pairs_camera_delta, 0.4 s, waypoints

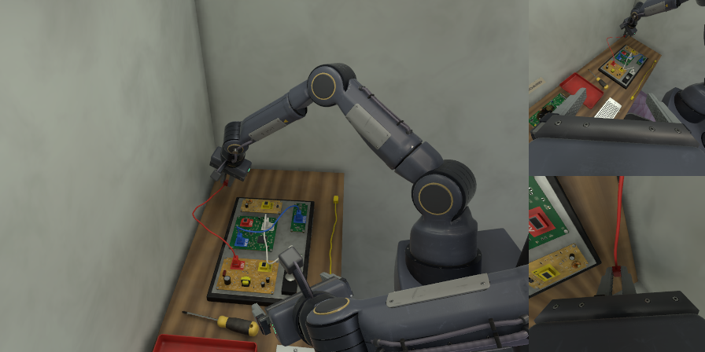R -114 15 1466, -18 52 83, -90 -43 8, 14. L 45 189 757, -19 4 98, 91 -37 19, 110. Base. Camera 1778, -5 -79 -61

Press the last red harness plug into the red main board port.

R: position x=+18 y=-17 z=-48 rotation rx=-11.2 ry=+10.0 rz=+21.6 grip=-14 | L: position x=+0 y=+0 z=+0 | base forward=+0 left=+0 turn_left=+0.0
